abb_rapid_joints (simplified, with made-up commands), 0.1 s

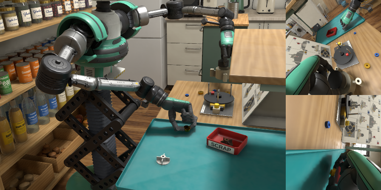R joints 63 78 -85 128 4 -49 26, 497 -292 17, 51 -52 -68, 72 69 1, 10, tips 18 29 107, 18 63 108, 7 45 62, -10 42 56, -22 41 51. L joints 105 47 -97 82 121 -62 -46, 566 146 150, 0 0 -100, -27 96 0, 27, tips 15 -17 124, 14 -74 125, 6 -45 63, -10 -43 56, -22 -42 51. Torso joints 241. Base. Camera 685 -1207 558, -33 86 -39, 94 34 -5
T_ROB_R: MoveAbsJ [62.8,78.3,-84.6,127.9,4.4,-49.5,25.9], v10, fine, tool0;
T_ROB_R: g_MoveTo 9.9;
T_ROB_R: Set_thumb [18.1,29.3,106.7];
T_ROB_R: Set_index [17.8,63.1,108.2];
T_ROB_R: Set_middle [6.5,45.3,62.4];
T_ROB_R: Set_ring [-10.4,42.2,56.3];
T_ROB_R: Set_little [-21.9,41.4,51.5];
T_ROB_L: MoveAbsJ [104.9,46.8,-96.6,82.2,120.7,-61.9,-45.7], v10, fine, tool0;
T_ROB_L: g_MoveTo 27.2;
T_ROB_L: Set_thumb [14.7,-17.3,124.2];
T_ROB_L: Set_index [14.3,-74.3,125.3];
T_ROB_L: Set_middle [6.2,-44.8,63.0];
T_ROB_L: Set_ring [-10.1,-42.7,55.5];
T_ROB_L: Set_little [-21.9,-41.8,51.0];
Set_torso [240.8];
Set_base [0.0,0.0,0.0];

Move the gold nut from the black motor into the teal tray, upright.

T_ROB_R: MoveAbsJ [59.2,75.6,-86.1,128.0,-10.3,-56.2,28.8], v150, fine, tool0;
T_ROB_R: g_MoveTo 0.0;
T_ROB_R: Set_thumb [18.4,33.4,104.0];
T_ROB_R: Set_index [19.1,56.9,105.1];
T_ROB_R: Set_middle [6.5,44.5,62.9];
T_ROB_R: Set_ring [-10.6,42.5,56.0];
T_ROB_R: Set_little [-21.4,41.4,51.4];
T_ROB_L: g_MoveTo 12.4;
T_ROB_L: Set_thumb [16.7,-42.3,118.2];
T_ROB_L: Set_index [17.7,-50.4,119.3];
T_ROB_L: Set_ring [-10.2,-43.0,55.2];
T_ROB_L: Set_little [-21.3,-41.4,51.4];
Set_base [-0.1,0.0,0.0];
